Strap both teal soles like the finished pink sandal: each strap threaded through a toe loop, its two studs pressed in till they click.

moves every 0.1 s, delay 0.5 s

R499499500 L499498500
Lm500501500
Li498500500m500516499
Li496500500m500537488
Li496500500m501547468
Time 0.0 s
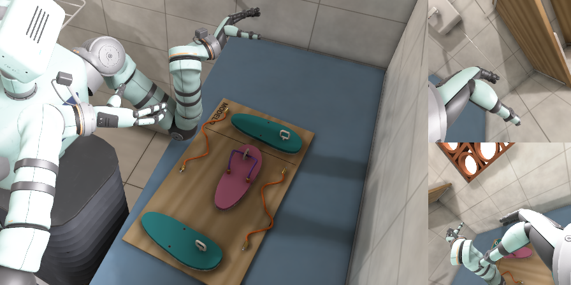C551 R466665415543523587588512454080t513490603i518589604m503590605e419677320 L529666482599483498498502400080t513510603i518411604m503411605e481747470

Li497500500m502535463
hold
Lm501504488
Lm500501494
Lm500500496
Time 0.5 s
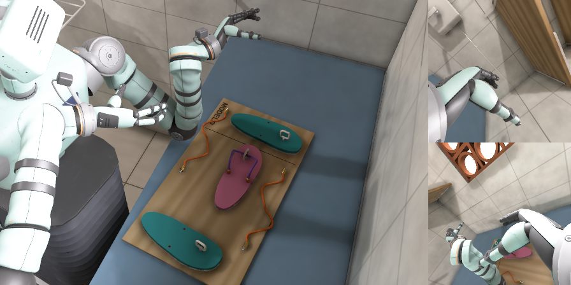C551 R466665415543523587588512454080t513490603i518589604m503590605e419677320 L529666482599483498498502400073t513510603i515411604m503438599e481747470

Rm500499500 Lm500500497
Ri498500500m500484499
Ri496500500m500463488
Ri496500500m501453468
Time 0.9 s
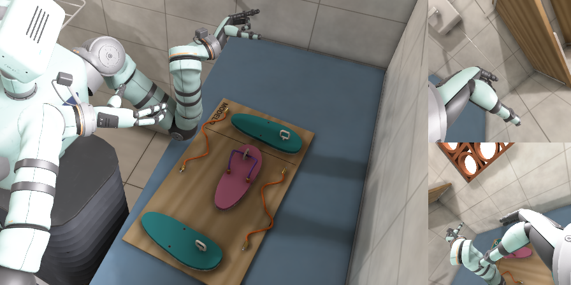C551 R466665415543523587588512454080t513490603i518589604m503590605e419677320 L529666482599483498498502400060t513510603i513411604m505463566e481747470

Ri497500500m502465463
hold
Rm501496488
Rm500498494
